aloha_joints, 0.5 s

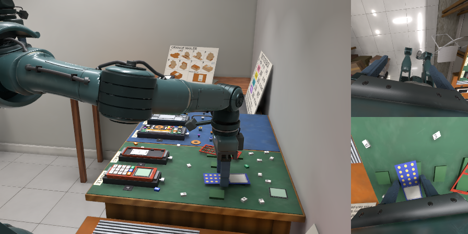R joints 102 98 -115 87 -91 77 -128, 311 -612 19, 0 0 -100, 89 46 0, 56. L joints 122 49 -90 124 -58 98 -102, 313 162 269, 0 0 -100, 0 -100 0, 110. Torso joints 370. Base. Camera -349 -828 428, 83 44 -34, 47 -88 0
[2.133, 0.848, -1.564, 2.173, -1.018, 1.705, -1.775, 1.00, 1.777, 1.706, -2.006, 1.513, -1.588, 1.340, -2.238, 0.51, 0.370, 0.000, 0.000, 0.000]

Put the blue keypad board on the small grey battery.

[2.133, 0.848, -1.564, 2.174, -1.018, 1.705, -1.775, 1.00, 1.861, 1.724, -2.027, 1.544, -1.613, 1.402, -2.220, 0.43, 0.370, 0.000, 0.000, 0.000]
